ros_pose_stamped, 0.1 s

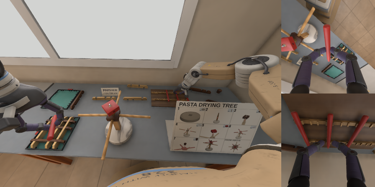R 528 -485 58, 35 -13 -93, 33 94 -1, 19, tips 0 -18 146, 0 18 147. L 307 198 337, 0 0 -100, -38 92 -1, 6, tips 0 12 145, 0 -11 146. Base. Camera 98 -25 613, 67 -21 -72, -29 -96 0
right_pose: {position: {x: 0.5281, y: -0.4851, z: 0.0585}, orientation: {x: 0.164, y: 0.968, z: -0.035, w: 0.188}}
right_gripper: {position: 0.0195}
right_thumb: {thumb_x: 0.0000, thumb_y: -0.0184, thumb_z: 0.1462}
right_index: {index_x: 0.0000, index_y: 0.0177, index_z: 0.1465}
left_pose: {position: {x: 0.3074, y: 0.1983, z: 0.3367}, orientation: {x: -0.194, y: 0.981, z: -0.003, w: 0.002}}
left_gripper: {position: 0.0063}
left_thumb: {thumb_x: 0.0000, thumb_y: 0.0119, thumb_z: 0.1453}
left_index: {index_x: 0.0000, index_y: -0.0110, index_z: 0.1461}
base: {forward: 0.0000, left: 0.0000, turn_left: 0.000}

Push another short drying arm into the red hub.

right_pose: {position: {x: 0.5278, y: -0.4845, z: 0.0584}, orientation: {x: 0.164, y: 0.968, z: -0.035, w: 0.188}}
right_gripper: {position: 0.0198}
right_thumb: {thumb_x: 0.0000, thumb_y: -0.0186, thumb_z: 0.1463}
right_index: {index_x: 0.0000, index_y: 0.0182, index_z: 0.1467}
left_pose: {position: {x: 0.3076, y: 0.1983, z: 0.3365}, orientation: {x: -0.194, y: 0.981, z: -0.002, w: 0.002}}
left_gripper: {position: 0.0000}
left_thumb: {thumb_x: 0.0000, thumb_y: -0.0060, thumb_z: 0.1363}
left_index: {index_x: 0.0000, index_y: 0.0157, index_z: 0.1314}
